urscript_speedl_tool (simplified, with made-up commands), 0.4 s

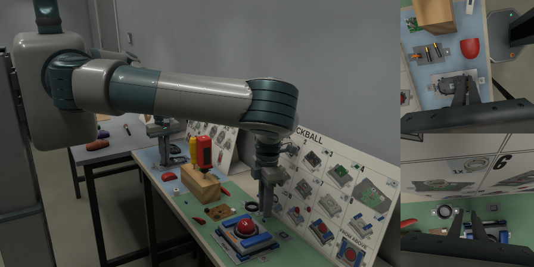R 184 619 917, 0 100 0, 23 0 -97, 23. L -166 622 1310, 0 100 0, -90 0 -44, 8. Base. Camera 656, -1 36 93, 100 3 0

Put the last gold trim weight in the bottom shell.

right: speedl(in_tool([0.000, 0.000, 0.000, 0.00, 0.00, 0.00]), a=5)
right: rq_move(208)
left: speedl(in_tool([0.001, 0.000, 0.005, 0.00, 0.00, 0.00]), a=5)
left: rq_move(242)
set_base([0.000, 0.000, 0.000])
